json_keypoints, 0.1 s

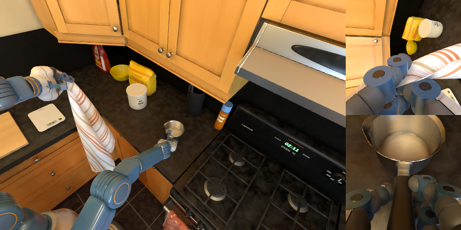R 738 48 1000, 62 31 -72, 45 -89 0, 10, tips 0 -21 115, 15 16 116, -17 7 118. L 417 308 1482, 78 45 -43, -28 -36 -89, 0, tips 0 -3 112, 24 1 114, -24 3 113. Camera 296 -293 1870, 53 41 -74, 67 -74 8
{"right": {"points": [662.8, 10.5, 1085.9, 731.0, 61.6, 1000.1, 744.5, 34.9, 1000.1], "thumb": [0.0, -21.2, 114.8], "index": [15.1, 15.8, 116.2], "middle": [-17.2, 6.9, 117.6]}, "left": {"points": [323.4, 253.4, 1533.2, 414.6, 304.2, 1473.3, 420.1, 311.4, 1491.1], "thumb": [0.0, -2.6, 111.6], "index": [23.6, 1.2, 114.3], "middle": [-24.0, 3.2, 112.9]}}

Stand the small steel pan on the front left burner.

{"right": {"points": [659.9, 5.3, 1117.7, 731.0, 52.2, 1032.6, 740.0, 34.3, 1032.7], "thumb": [0.0, 1.8, 97.8], "index": [15.1, -3.2, 102.2], "middle": [-13.2, -9.1, 106.6]}, "left": {"points": [322.2, 253.3, 1533.6, 413.4, 304.1, 1473.7, 418.9, 311.3, 1491.5], "thumb": [0.0, -13.9, 101.9], "index": [15.5, 11.3, 107.8], "middle": [-15.5, 11.0, 107.9]}}
